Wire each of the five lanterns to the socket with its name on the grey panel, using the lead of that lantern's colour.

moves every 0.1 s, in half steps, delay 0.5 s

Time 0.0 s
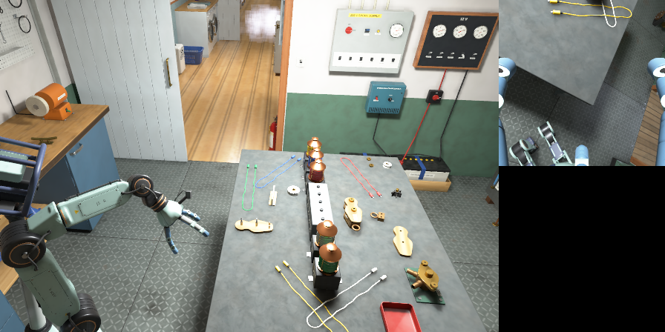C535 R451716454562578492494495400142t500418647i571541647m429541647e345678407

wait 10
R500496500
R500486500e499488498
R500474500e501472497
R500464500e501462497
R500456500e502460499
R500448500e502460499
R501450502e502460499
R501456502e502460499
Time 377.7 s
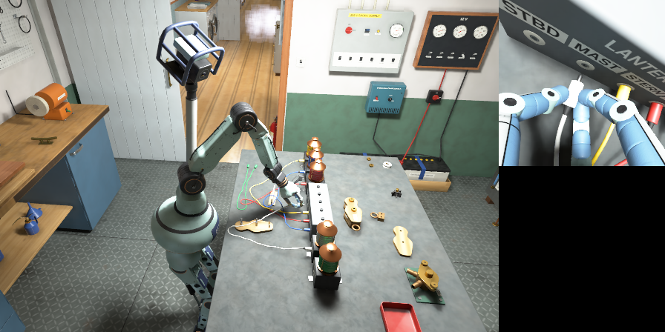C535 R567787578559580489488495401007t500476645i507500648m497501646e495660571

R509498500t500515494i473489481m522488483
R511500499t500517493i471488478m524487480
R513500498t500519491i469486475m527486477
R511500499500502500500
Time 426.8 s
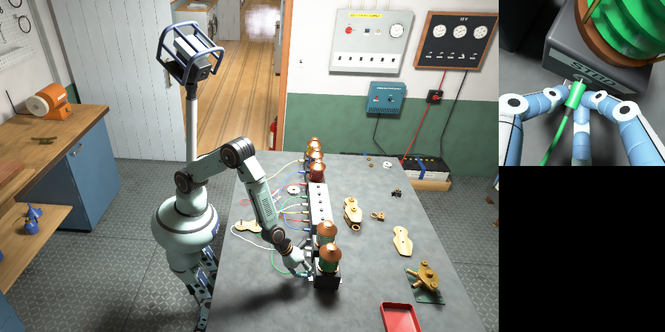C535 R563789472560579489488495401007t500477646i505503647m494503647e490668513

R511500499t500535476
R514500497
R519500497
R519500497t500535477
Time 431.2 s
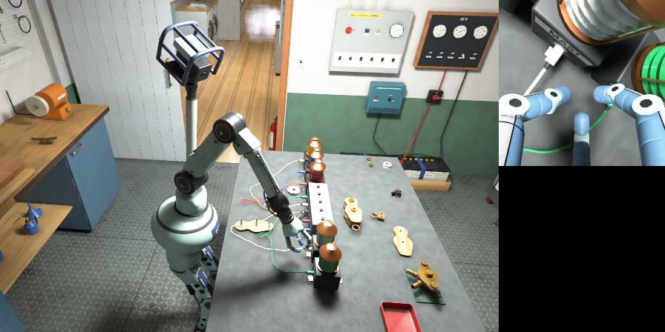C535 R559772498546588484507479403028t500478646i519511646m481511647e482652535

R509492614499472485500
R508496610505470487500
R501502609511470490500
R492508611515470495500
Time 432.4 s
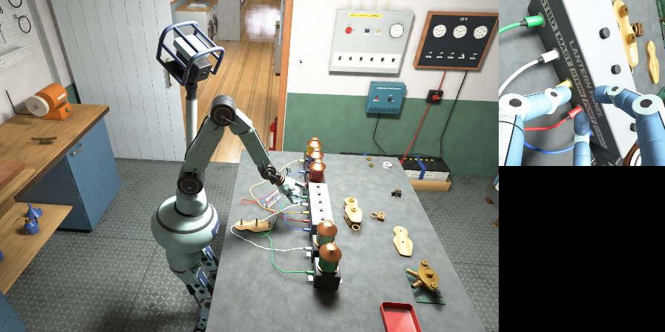C535 R562764569568572515550469419028t500478646i519511646m481511647e475645557

R449520545510482515500
R466514526505490511500
R483508511503496505500
R496504502501498502500
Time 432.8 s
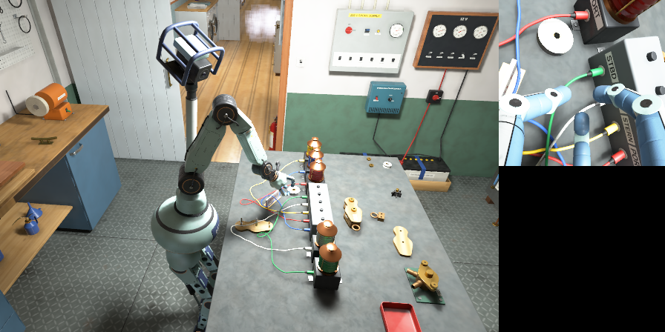C535 R549769592555574539569485429028t500478646i519511646m481511647e476646560

hold
hold
hold
hold
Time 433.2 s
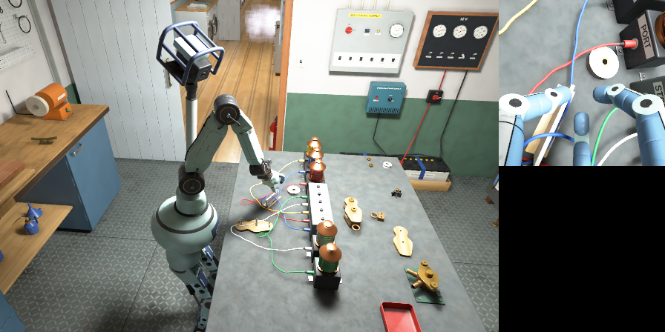C535 R537774603540576550579499439028t500478646i519511646m481511647e478647562

R500514500
R500532500
R500544500
R500548500
R499544498
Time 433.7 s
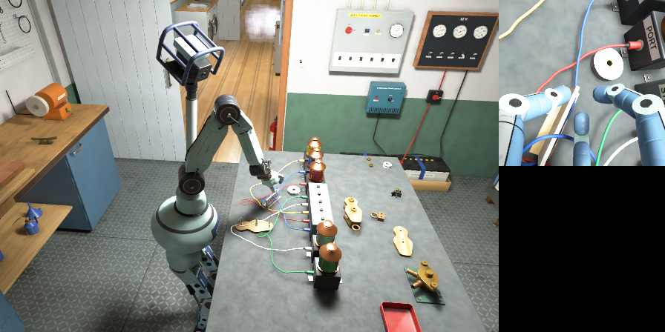C535 R537774603539577551580500439028t500478646i519511646m481511647e478647562

R499536498
R500526500
R500522500
R500514500
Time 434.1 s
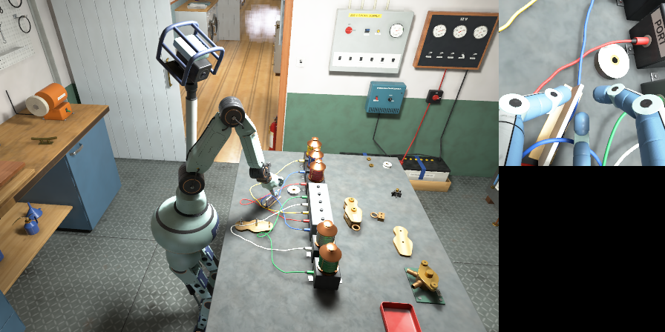C535 R537780603539577551580500439028t500478646i519511646m481511647e484651563

hold
hold
hold
hold
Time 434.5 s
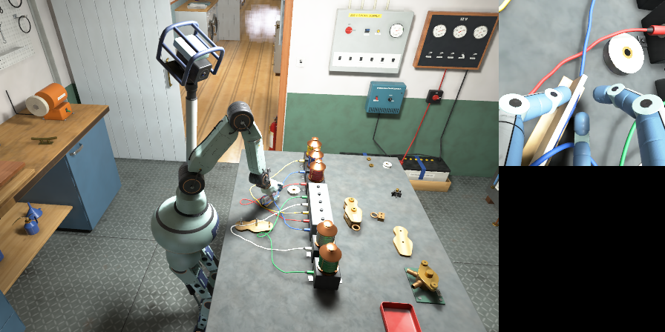C535 R537788603539577551580500439028t500478646i519511646m481511647e492656565

hold
Rt500502500i499499500m502499500
Rt500505500i497498500m504497500
hold
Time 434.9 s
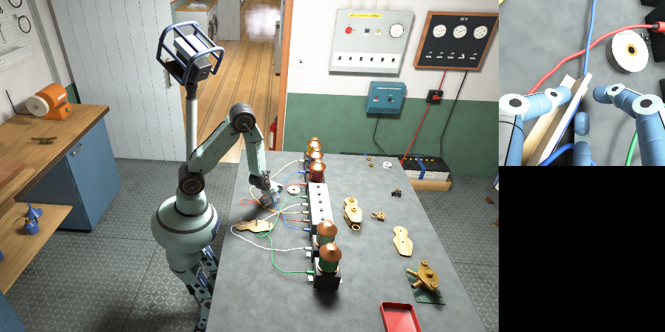C535 R537790603539576551580500439028t500478646i519511646m481511647e494658565

Rt500499500i496498500m504497500
Rt500498500i496498500m505497500
Ri496498500
Ri496498500m505497500
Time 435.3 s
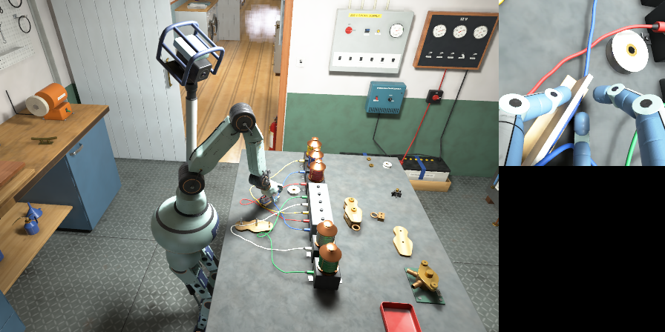C535 R537789603539577551580500439028t500478646i519511646m481511647e494658565

Ri496498500m505497500
Ri496498500m505497500
Ri496497500m505497499
Ri496497500m505497499
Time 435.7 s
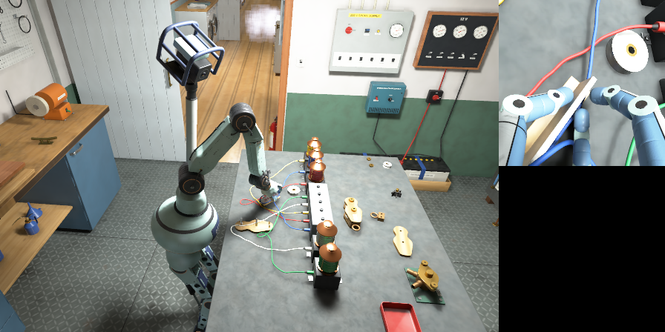C535 R537789603539577551580500439020t500480647i515509646m486508647e494658565

Ri496497500m505497500
Ri496498500m504498500
Ri495498500m505497500
Ri494497499m505497499
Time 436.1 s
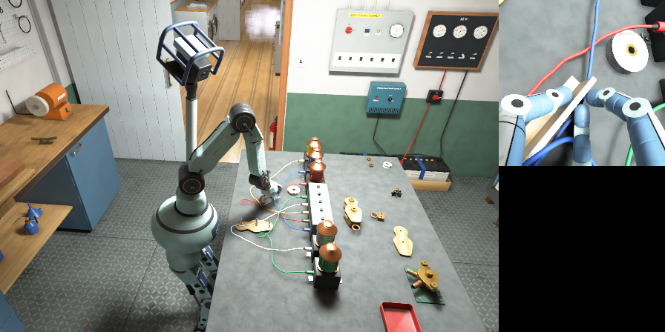C535 R537789603539577551580500439013t500479647i511507646m491505647e494658565

Ri493497499
Rt500502499i495498497m505498497
Rt500506498i491496494m510496494
Rt500509496i487494491m515494491
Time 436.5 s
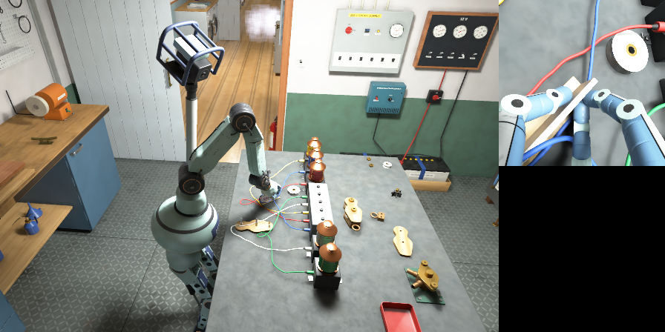C535 R537789603539577551580500439008t500479647i508504647m495503648e494658565

Rt500510496i485493491m516493490
hold
Rm515494491
hold
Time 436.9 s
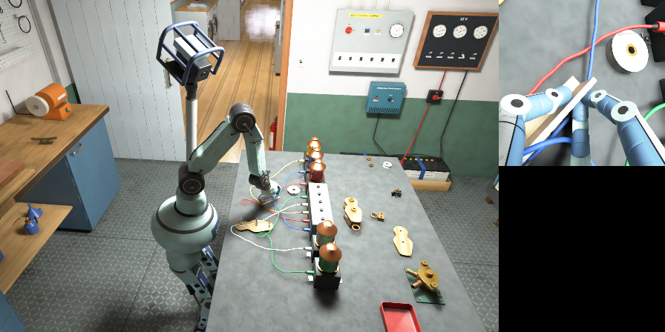C535 R537789603539577551580500439006t500479647i507503649m495501649e494658565

hold
hold
hold
hold
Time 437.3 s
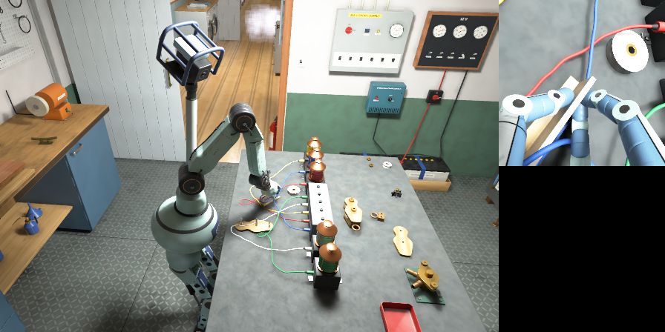C535 R537790603539577551580500439003t500482646i507502647m496500648e494658565

hold
hold
hold
R499500507500490500500
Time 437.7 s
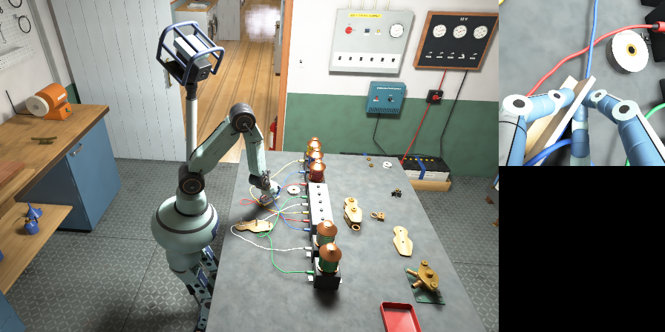C535 R537790603539577551580500439003t500482646i507502647m496500648e494658565

R497500513500478500500
R498498514500474500500
R500498513500474500500
R499500512500472500500
R499500512501470502500
R499500512501470502500
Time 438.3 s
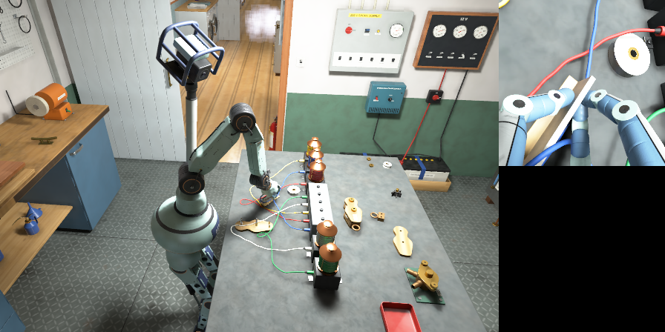C535 R536789604536577553583500444003t500482646i507502647m496500648e494658565

R499500512500472500500
R500502513500474500500
R498502514500478500500
R498500510500486500500
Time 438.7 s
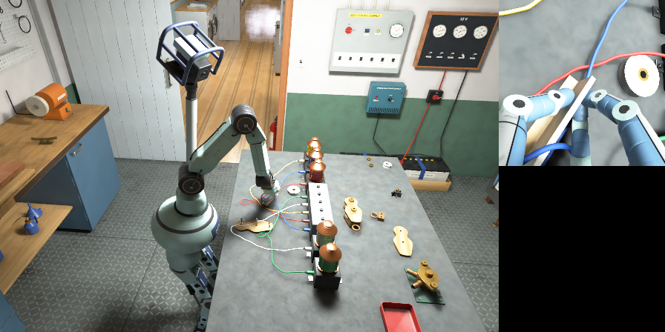C535 R536789607525577559592500462003t500482646i507502647m496500648e495659564

hold
hold
hold
R502500499502490499500
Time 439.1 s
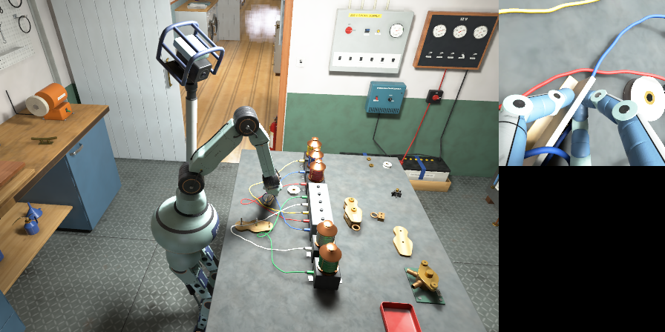C535 R535790610512577563598500482003t500482646i507502647m496500648e498661564

R504500500502480499500
R508500498500478500500
R506500499498480501500
R503500501500486500500
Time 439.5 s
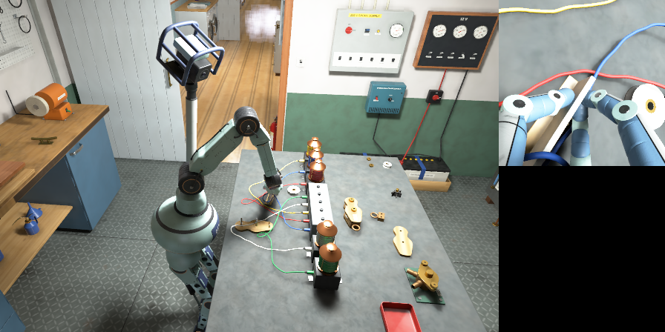C535 R535789611509577563599500486003t500482646i507502647m496500648e498661564

hold
hold
hold
hold
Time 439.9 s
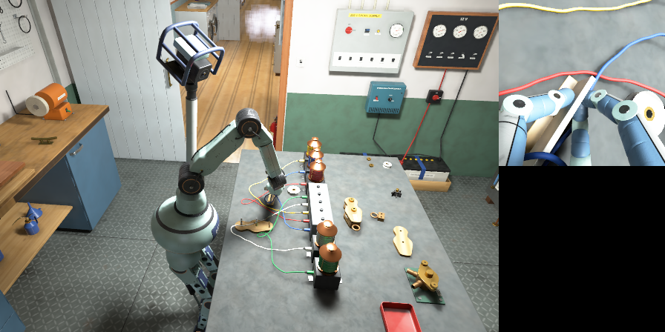C535 R536789611501577564600500499003t500482646i507502647m496500648e500663564

Rt500504499i492497496m508497496
Rt500499500i499500500m501500500
Rt500498500i502501500m498501500
Rt500496500i504502500m497502500
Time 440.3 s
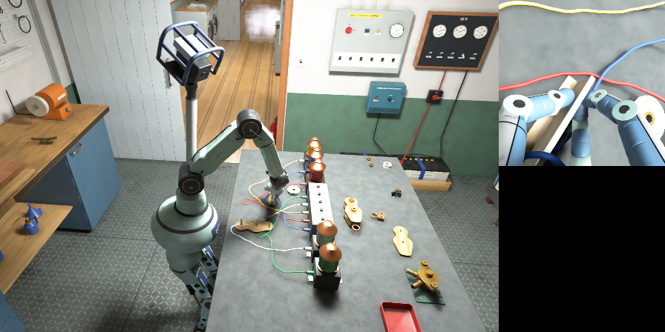C535 R536790611498577564600500503003t500482646i507502647m496500648e501664563

Rt500490500i513508499m488508499
Rt500481500i518512499m479514499
Rt500487500m481513499
Rt500496500
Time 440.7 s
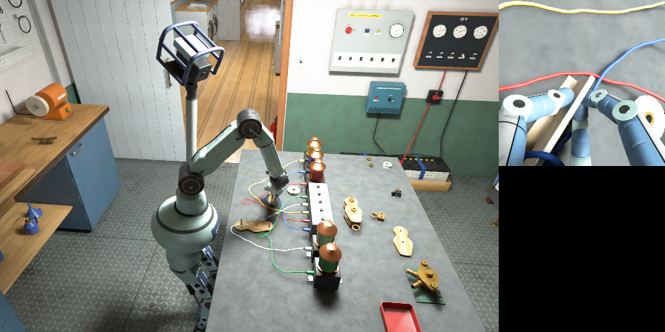C535 R536789611498577564600499503005t500481646i508502648m495500648e501664564

Rt500505500
Ri501501500m498502500
hold
hold
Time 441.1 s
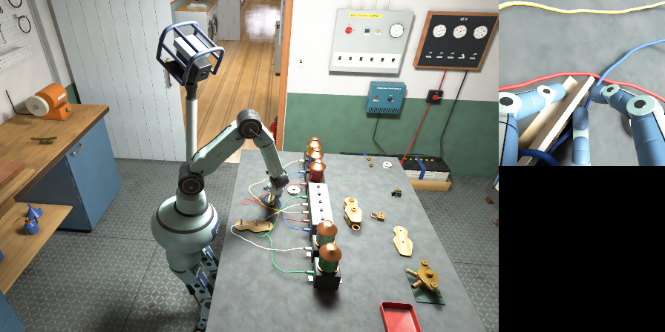C535 R536789611498577564600500503034t500467646i520510647m482509647e501664563

hold
hold
R500494500
R500482500
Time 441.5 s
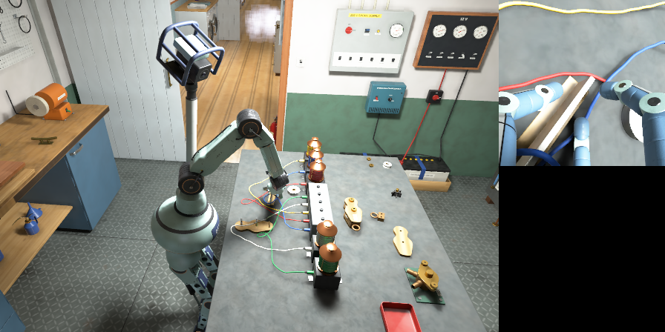C535 R536789611498577564600500503045t500469646i526515647m474515647e501664563

R500466500
R501448502
R502434504501508502500
R504422504503524501500
R503424505503538501500
R502438504503548501500
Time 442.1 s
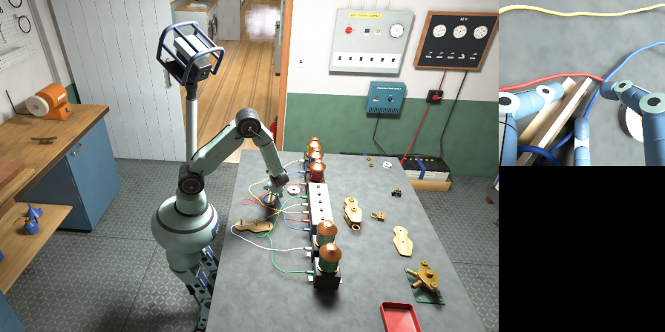C535 R536787611498577564600500503045t500470646i526515647m474515647e500663563

R503448505504552498500
R504454507504554498500
R504456507504554498500
R501460506504550498500
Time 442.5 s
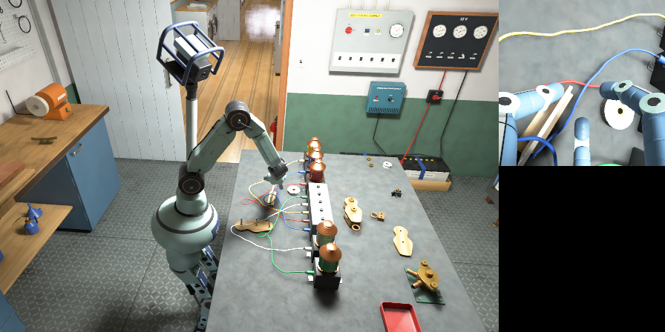C535 R537772611506576565600500491045t500470646i526515647m474515647e489654562

R503464505504546498500
R504470507502540499500
R503474505502534499500
R502478504501526497500
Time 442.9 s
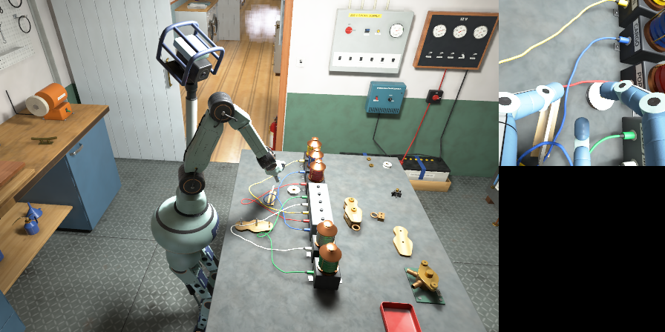C535 R538760613532574559588500452045t500470646i526515647m474515647e472644562

R502482504501522497500
R502486504502516499500
R502488504500514500500
R502488504500514500500
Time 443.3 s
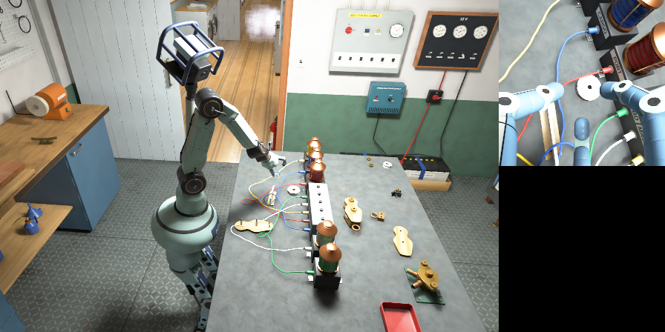C535 R539753614550573547568500427045t500470646i526515647m474515647e460640562

R501490502502512499500
R503490501502510499500
R501490502500512500500
R502488504500512500500
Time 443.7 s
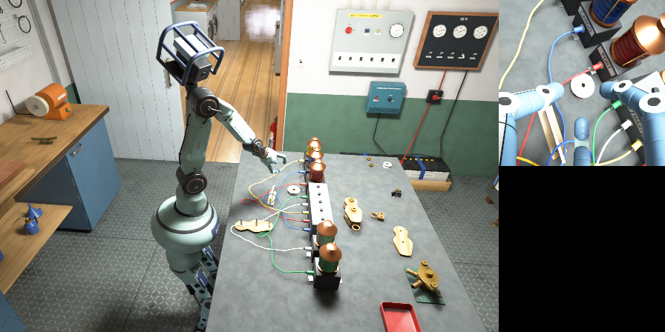C535 R540749614557572539556500417045t500470646i526515647m474515647e456639561

R502488504499512498500
R502486504499514498500
R502484504500516500500
R502480504502518499500
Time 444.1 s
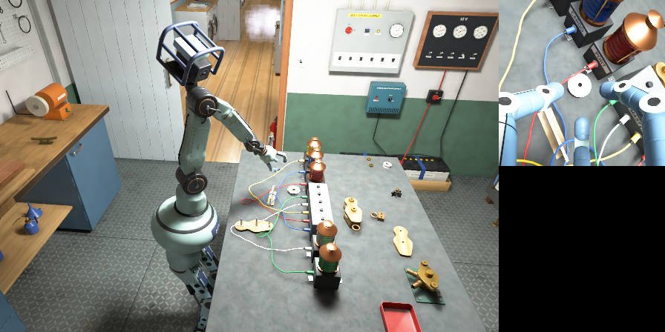C535 R540747614561572534549500413045t500470646i526515647m474515647e454639561

R504478503502516499500
R504482503500512500500
R501488502500508500500
hold
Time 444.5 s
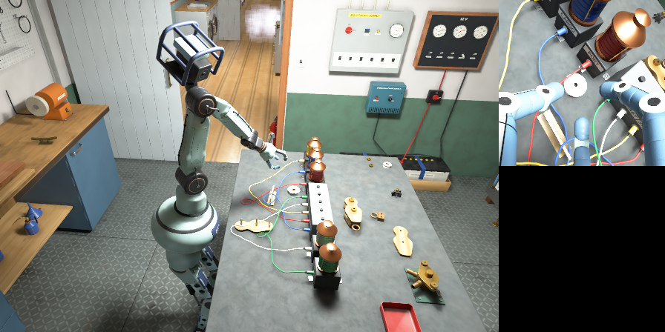C535 R541744615565571528540500408045t500470646i526515647m474515647e452638561

hold
hold
Rt500498501i497499501m502499501
hold
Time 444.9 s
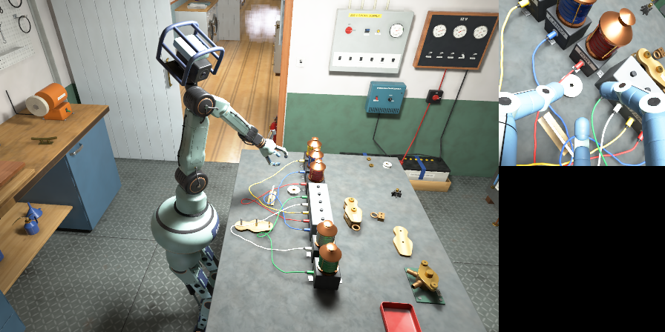C535 R541740615568571521530500405045t500470646i526515647m474515647e451638561

Rt500499500
Ri498498501m502499501
Ri498498501m502498501
Ri498498501m502498501
Ri497499501m503499501
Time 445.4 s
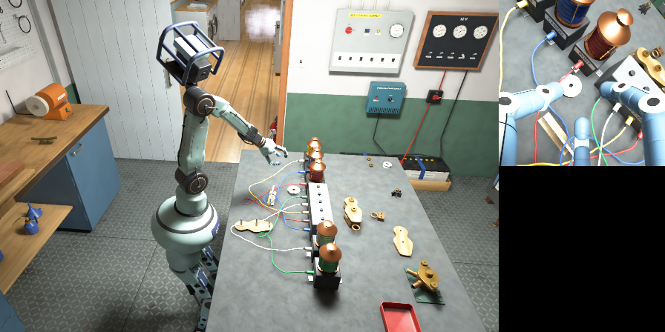C535 R541740615568570521529500404044t500469647i525515647m474515647e450638560

Ri497499500m503499500
Ri497499500m503499500
Ri497498500m503498500
Ri497498500
Ri497498499m503498500
R502502504i496498499m503498500
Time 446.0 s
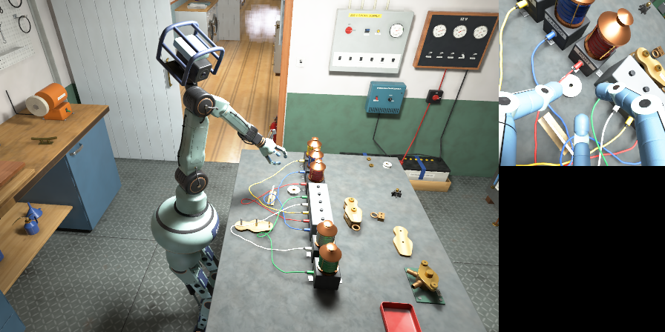C535 R541740615568570521529500404039t500468646i522512649m478513649e450638560

R509512513498502501500i496498499m504498499
R519524529499506503500i496498499m504498499
R533540553498512505500i496498499m504498499
R545556573495516507500i496498499m504498499
R553566585494522510500i496498499m504498499
R556570591495526512500i496498499m504498499
